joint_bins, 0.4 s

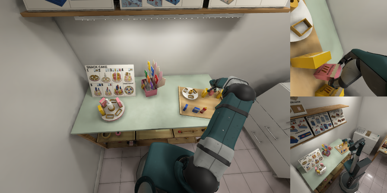R joints 15 58 69 6 -45, 788 -213 89, 17 -48 -86, 95 32 0, 34, tips 15 11 125, 15 76 126, 7 44 72. Torso joints 671. Base. Head 19 54. Camera 10 197 774, 56 19 -80, 33 -95 0

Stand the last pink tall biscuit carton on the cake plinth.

127 127 135 117 117 82 129 129 128 128 128 128 128 128 128 128 128 128 128 128 128
